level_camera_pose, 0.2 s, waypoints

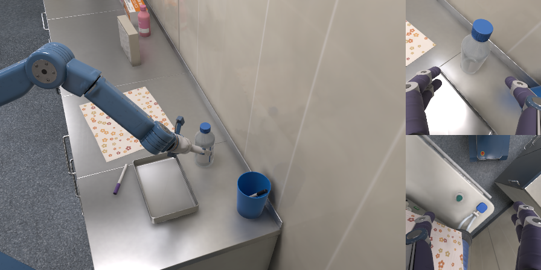R -416 690 179, 0 100 0, 41 0 91, 126, tips 0 -75 146, 12 74 147, -12 74 147. L -13 907 870, 39 74 55, 89 -14 -44, 108, tips 0 63 145, 12 -62 147, -12 -62 147. Camera 1052, 2 70 72, 100 -3 0
R396672295500600500541500591126t500500500i500500500m500500500 L497727467539574555589486456108t500500500i500500500m500500500

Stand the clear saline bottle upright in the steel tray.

L496728470541569559584495446108
